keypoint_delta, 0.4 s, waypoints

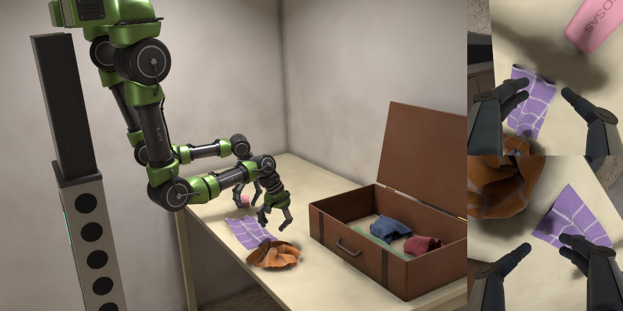R 70 749 1473, -17 96 24, -89 -25 37, 43, tips 0 -31 145, 12 30 146, -12 29 146. L -19 752 1692, -23 95 -19, 81 30 51, 50, tips 0 34 146, 12 -33 147, -12 -33 147. Base. Camera 815, -3 31 95, 100 9 0

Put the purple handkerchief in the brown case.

R463493473521480564571441613t500499501i500502501m500502501 L466471520529498502521508493t500500500i500500500m500499500 B500500500
